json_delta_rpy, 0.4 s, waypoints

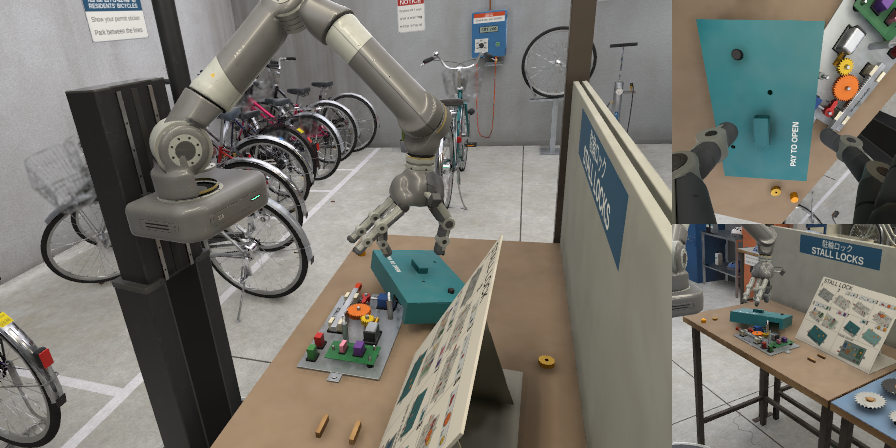R 529 147 136, -11 -9 -99, -78 -60 14, 96, tips 0 -66 176, 30 124 157, 0 53 178, -30 125 157. Base. Camera 874 -759 599, -47 80 -38, 88 47 -10

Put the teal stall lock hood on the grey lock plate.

{"arm": {"position": {"x": 10.4, "y": 14.6, "z": -18.0}, "rotation": {"roll": -2.0, "pitch": 2.8, "yaw": 0.9}, "grip": 0.41, "thumb": {"thumb_x": 0.0, "thumb_y": 14.5, "thumb_z": -0.5}, "index": {"index_x": 0.0, "index_y": 0.9, "index_z": -0.4}, "middle": {"middle_x": 0.0, "middle_y": -20.4, "middle_z": -18.1}, "ring": {"ring_x": 0.0, "ring_y": -0.4, "ring_z": 0.5}}, "base": {"forward": 0.1, "left": 0.0, "turn_left": 0.0}}
